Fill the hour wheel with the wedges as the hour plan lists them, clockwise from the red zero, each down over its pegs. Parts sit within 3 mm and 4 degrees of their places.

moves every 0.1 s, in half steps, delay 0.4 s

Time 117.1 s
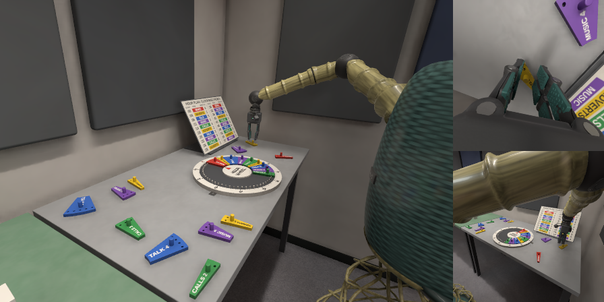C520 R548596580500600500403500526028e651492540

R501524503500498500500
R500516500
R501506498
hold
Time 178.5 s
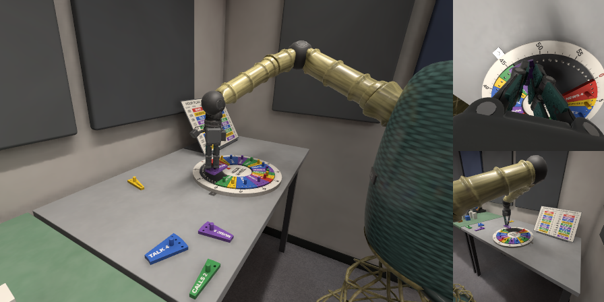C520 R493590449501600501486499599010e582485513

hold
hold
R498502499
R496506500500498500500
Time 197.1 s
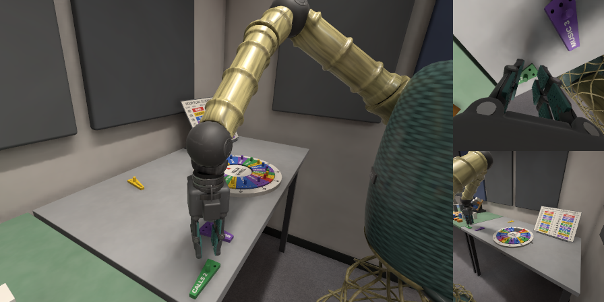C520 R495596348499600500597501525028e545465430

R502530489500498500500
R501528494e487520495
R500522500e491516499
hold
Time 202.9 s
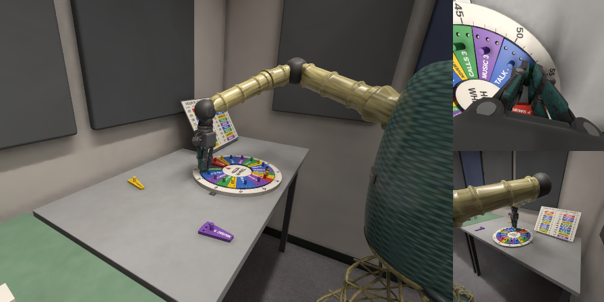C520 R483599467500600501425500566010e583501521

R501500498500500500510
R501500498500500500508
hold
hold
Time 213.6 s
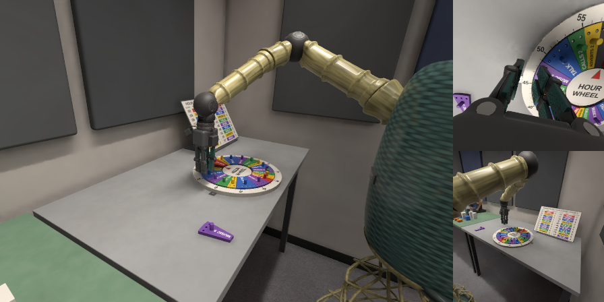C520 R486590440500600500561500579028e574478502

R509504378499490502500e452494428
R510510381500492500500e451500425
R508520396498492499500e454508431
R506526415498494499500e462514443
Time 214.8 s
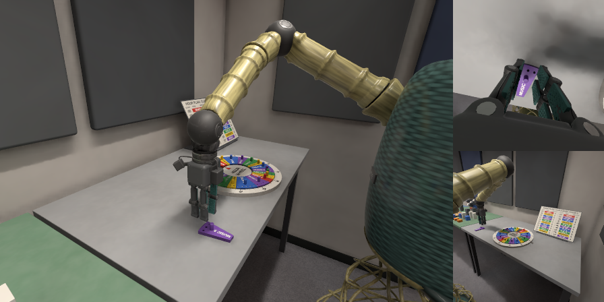C520 R491595379500600500548500588028e548476465

R512514495
R515526495
R512532495498498499500e490518497
R506530497e489520498
R503522499e492514498
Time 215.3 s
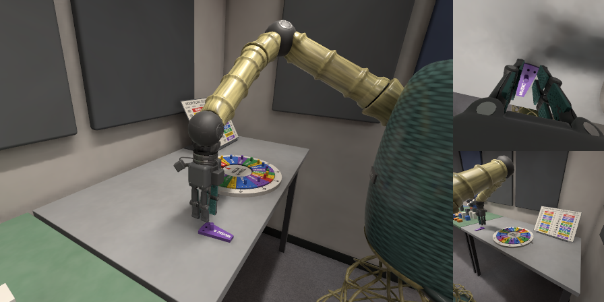C520 R491597379500600500547500588028e548476465

R501510498e495506497
Re497504498
hold
R500500500500500500472
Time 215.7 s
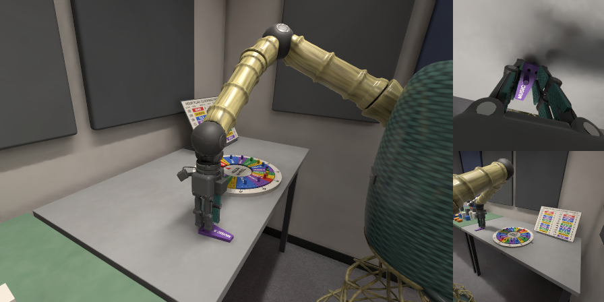C520 R493603379500600499546500589028e546479464

R500500500
hold
hold
hold
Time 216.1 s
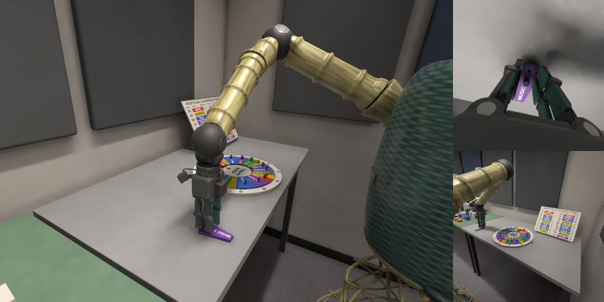C520 R493604378500600499546500589028e546479464

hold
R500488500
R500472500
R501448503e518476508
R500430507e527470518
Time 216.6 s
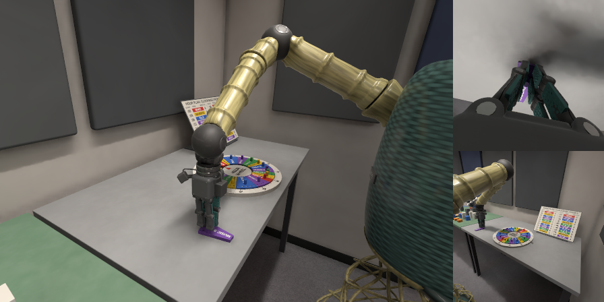C520 R493604378500600499546501589010e546479464

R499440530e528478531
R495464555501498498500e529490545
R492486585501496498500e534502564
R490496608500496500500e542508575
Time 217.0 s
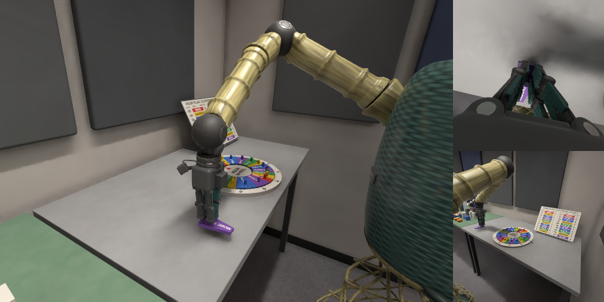C520 R493596379500600499546501589010e548476465

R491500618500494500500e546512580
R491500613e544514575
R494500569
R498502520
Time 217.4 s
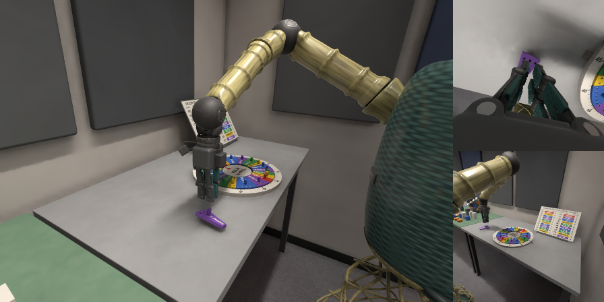C520 R492589393500600500544500590004e555473475

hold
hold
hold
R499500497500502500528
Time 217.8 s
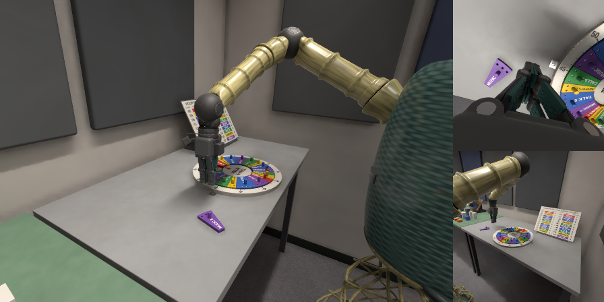C520 R491589412500600499542501591000e564476490

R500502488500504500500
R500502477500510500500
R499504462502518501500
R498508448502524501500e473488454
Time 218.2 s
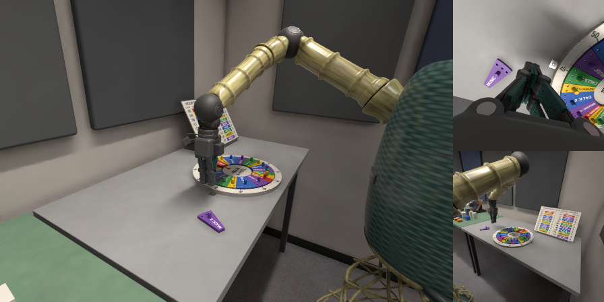C520 R491589412500600500542500591000e564476490

R498512441502528501500e471492451
R498520448502526501500e471496451
R499526458500522500500
R500522472500514500500
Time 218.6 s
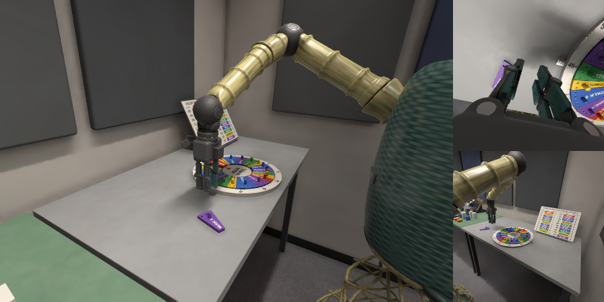C520 R490589407500600500549500587028e561474485

R501512487500506500500
R500504496500502500500
hold
hold
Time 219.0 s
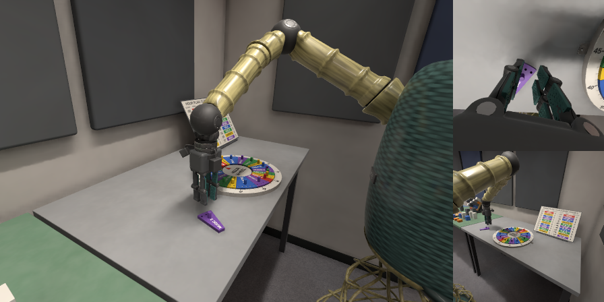C520 R490594396500600501565499576028e555473475

R502508497494498499500
R506516494488498497500
R505526496486498496500
R505532496489498496500e493542528
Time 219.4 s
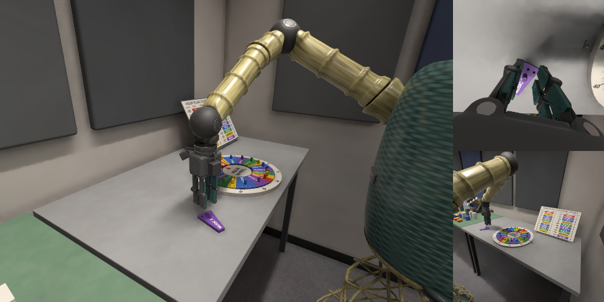C520 R490595394500600501567499574028e554473473

R502530497492500498500
R501524498
R501512498500500500500
R501504498
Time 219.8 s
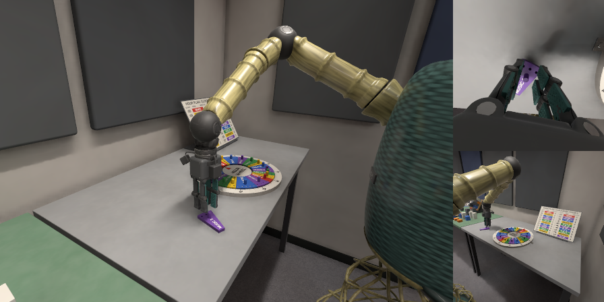C520 R491600393502600493566503575028e553478477

hold
R500500500500500500472
hold
hold
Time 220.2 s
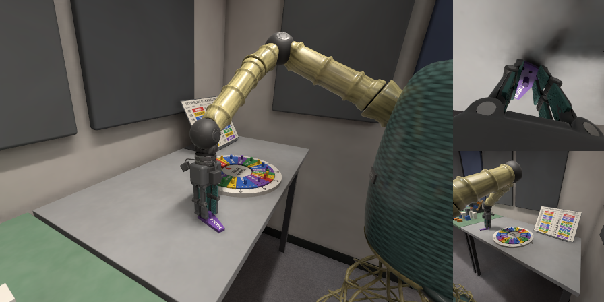C520 R491604393503600491566504575028e552483479

hold
hold
hold
R500488500
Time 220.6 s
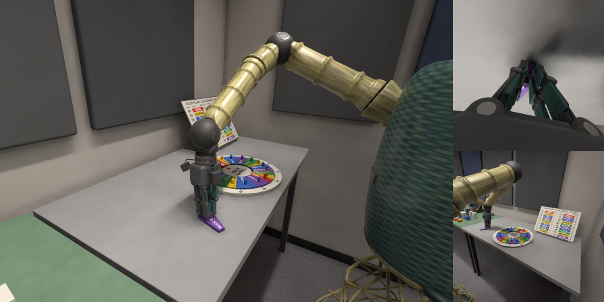C520 R491604393503600491566504575011e552483479

R500472500
R501446503e519476511
R499430509500498500500e527472518
R497442528500494500500e530480527
R496464554502490501500e532494540
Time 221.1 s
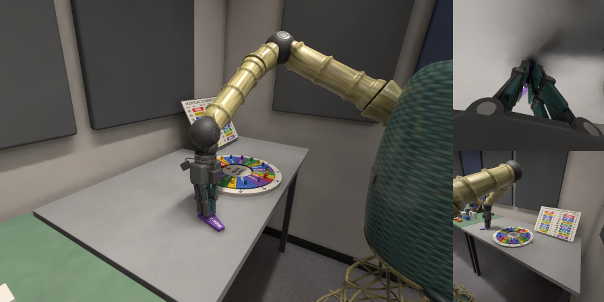C520 R491603393503600491566504575011e552482479

R493484584502486501500e536508554
R491496606503482499500e540516565
R492502616503480499500e544520568
R490500619502480501500e547522567
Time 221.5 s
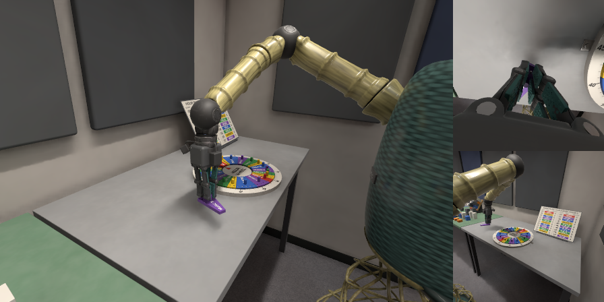C520 R491590397503600492564505577011e557477482

R490500619503478502500e547520562
R492502620503478502500e546518555
R493502619503480502500e546522552
R490500619503480502500e543524549
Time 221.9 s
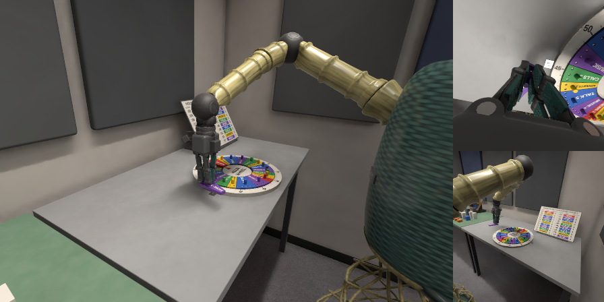C520 R489589417504600493554504584011e566480496

R490500619503478502500e542520543
R490500619503478502500e539520539
R492500616503480502500e537522536
R491500611502480501500e533522531
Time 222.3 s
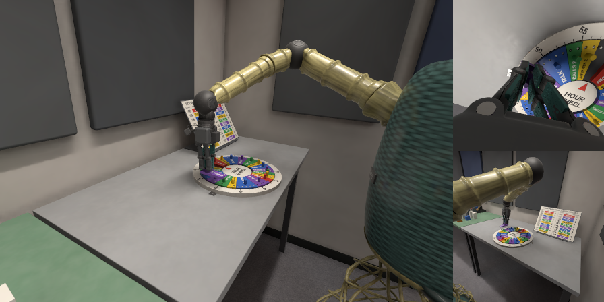C520 R487589447503600495538503592011e577485509

R493504591502484501500e524520523
R495508564503488502500e516516516
R496516535
R497522512
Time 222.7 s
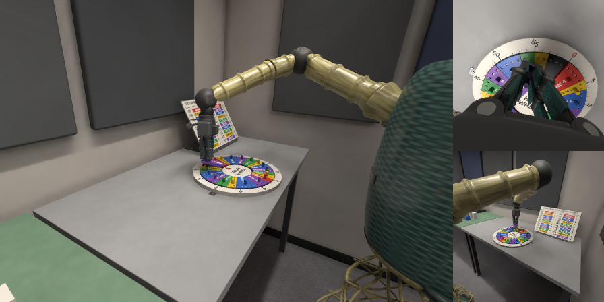C520 R485589470503600497525502597011e586490519

R499520502
R501512498
R501504498
hold
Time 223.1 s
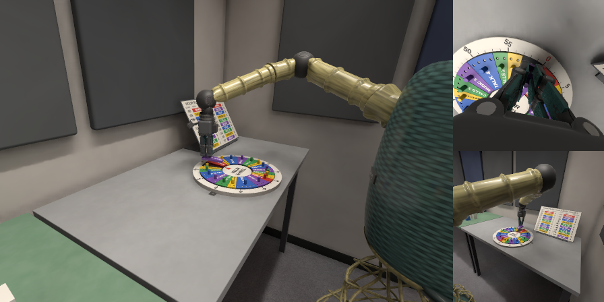C520 R484592486502600498516501599011e590494523

hold
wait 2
R499500497
hold
hold
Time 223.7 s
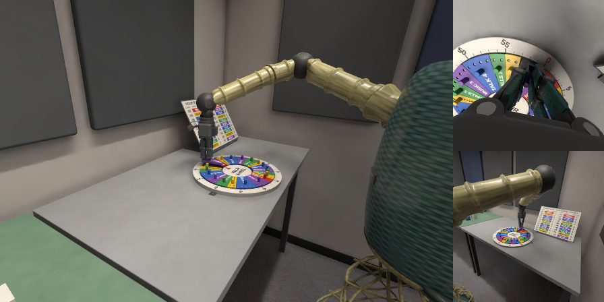C520 R484594486502600499516501599011e590495523

hold
R501500498500498500500
R501504498
R503508499
R503510499
R501510498
R499508497
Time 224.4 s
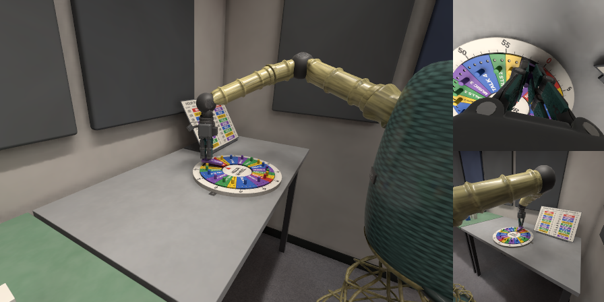C520 R484594486502600498515501599011e589495523

R498508499
R500508500
R501508498
R501508498
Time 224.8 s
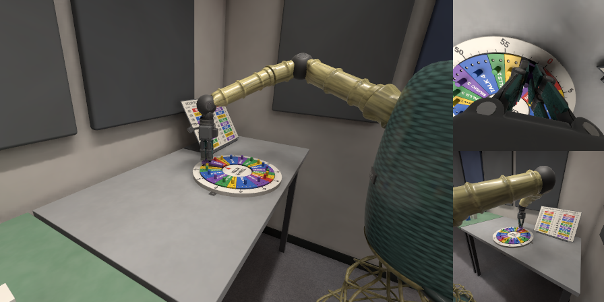C520 R484597486502600498515501599011e589495523

R498506499
R500506500
hold
R501502498
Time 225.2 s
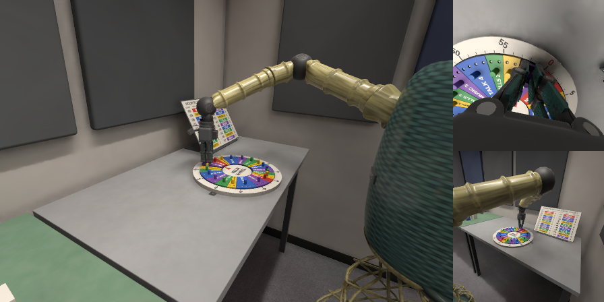C520 R484599486502600498515501599011e588496523

hold
hold
R500500500
hold
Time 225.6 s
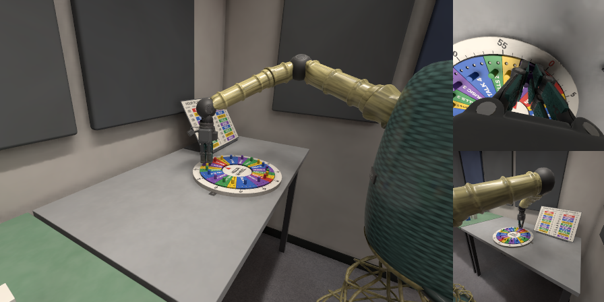C520 R484600486502600498515501599011e588497523

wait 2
R500500500500500500510
R500500500500500500508
hold
R499498497
R499496497
R501494498
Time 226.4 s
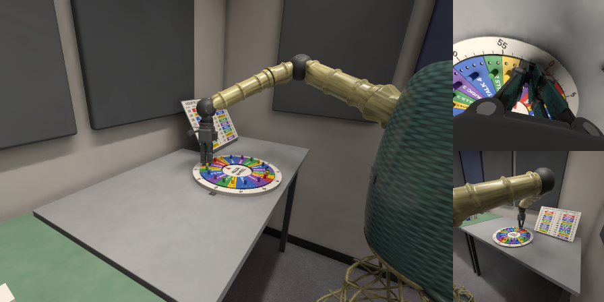C520 R484600486502600498515501599011e588497523

R501488498
R501472498
R505456496500500500509
R514446492e521476503
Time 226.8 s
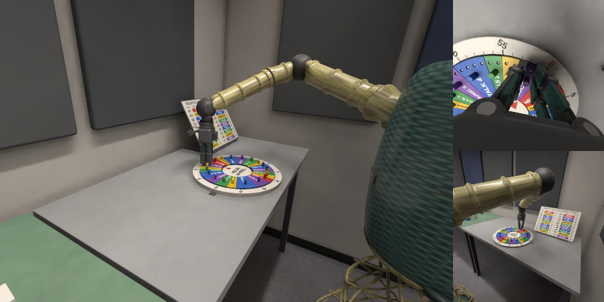C520 R484600486502600498515501599019e588497523

R530444485500500500526e531474507
R551444477e547468511
R573446466501500498530e558464516
R592444459e569464517
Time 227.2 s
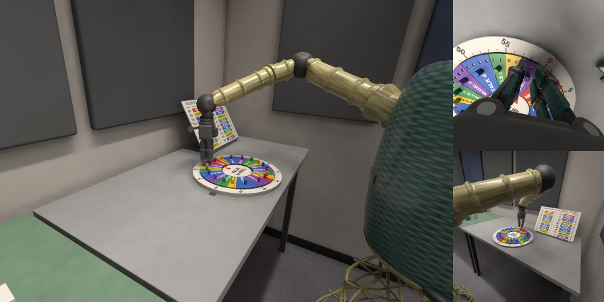C520 R484594485502600498515501599019e590493522

R599444454498500499540e578464518
R599444454498500499530e576470517
R589444459499500497531e569474513
R569450469e554478506
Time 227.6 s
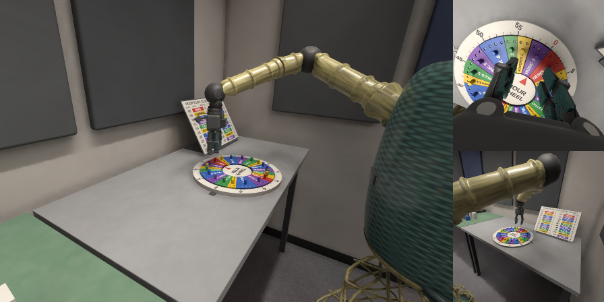C520 R495582481502600499515501599057e600487525

R548460477e537484503
R526474487
R510488494
hold
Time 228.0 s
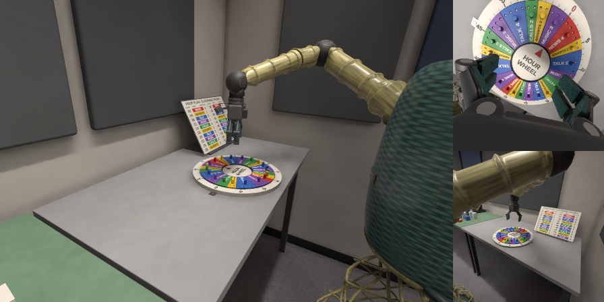C520 R514571472501600499515501599104e616479528

R501500498500498500500
hold
R500500500500500500500
R498500499
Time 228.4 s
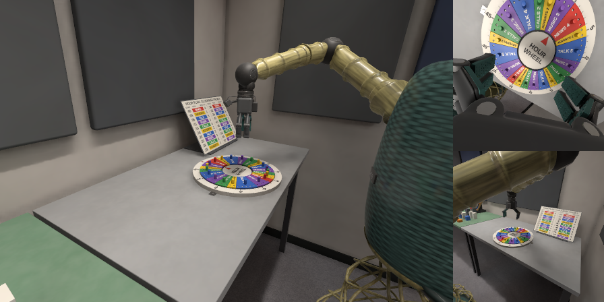C520 R523564468502600499515501599112e622477529

hold
hold
hold
R498500499
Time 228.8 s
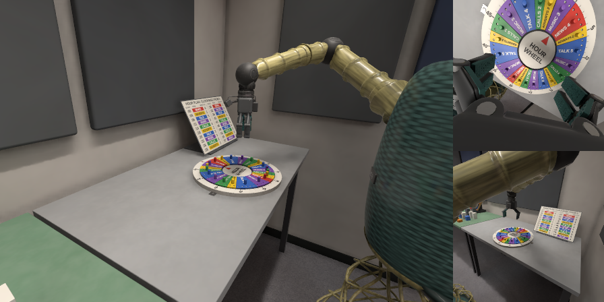C520 R523564468502600498514501599112e622477529

hold
hold
hold
hold
hold
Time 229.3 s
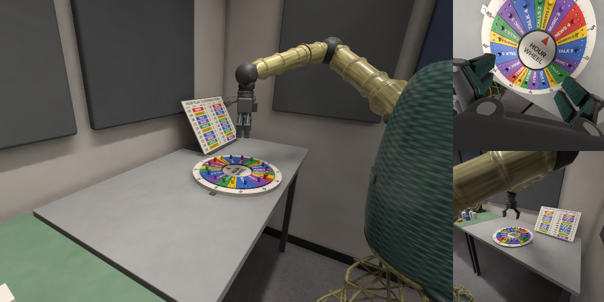C520 R523564468502600498515501599112e622477529

hold
hold
hold
hold
